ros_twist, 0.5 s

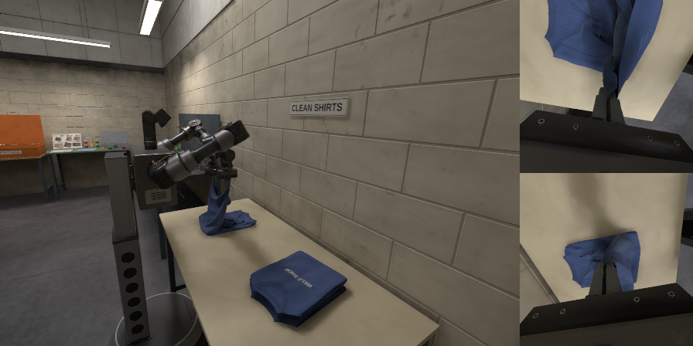R 435 -107 285, -1 0 -100, -100 2 1, 3. L 434 131 254, 0 0 -100, -100 2 0, 4. Base. Camera -87 -1366 722, 50 84 -24, 86 -51 2

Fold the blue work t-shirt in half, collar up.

right_twist: {linear: {x: 0.101, y: -0.004, z: -0.103}, angular: {x: 0.00, y: 0.00, z: 0.00}}
right_gripper: {position: 0.005}
left_twist: {linear: {x: 0.087, y: -0.003, z: -0.089}, angular: {x: 0.00, y: 0.00, z: 0.00}}
left_gripper: {position: 0.006}
cmd_vel: {linear: {x: 0.000, y: 0.000}, angular: {z: 0.000}}
